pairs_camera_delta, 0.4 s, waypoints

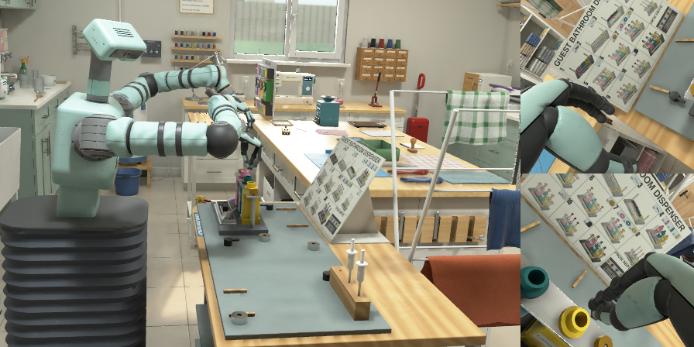R -30 -24 1856, -6 97 22, 98 2 17, 0, tips 12 35 104, 20 39 104, 5 41 105. L -75 -162 2141, -4 97 24, -98 -9 17, 52, tips 12 -7 104, 20 -71 105, 5 -72 105. Base. Camera 631, 5 -97 -24

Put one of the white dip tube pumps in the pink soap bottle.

R: position x=+3 y=-63 z=-16 rotation rx=+0.7 ry=+0.2 rz=-0.5 thumb thumb_x=+1 thumb_y=+8 thumb_z=-3 index index_x=-1 index_y=-1 index_z=-1 middle middle_x=+0 middle_y=-4 middle_z=-2 | L: position x=+0 y=+0 z=+0 grip=+1 thumb thumb_x=+0 thumb_y=+0 thumb_z=+0 index index_x=+0 index_y=+0 index_z=+0 middle middle_x=+0 middle_y=+0 middle_z=+0 | base forward=+0 left=+0 turn_left=+0.0
